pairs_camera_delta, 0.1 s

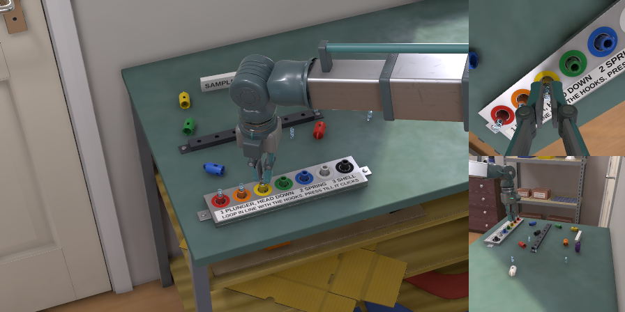R 53 31 1456, 9 67 74, 95 17 -26, 7. Base. Camera 1059, -5 -74 -67

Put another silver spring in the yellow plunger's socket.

position x=+0 y=+6 z=+5 grip=-1 | base forward=+0 left=+0 turn_left=+0.0
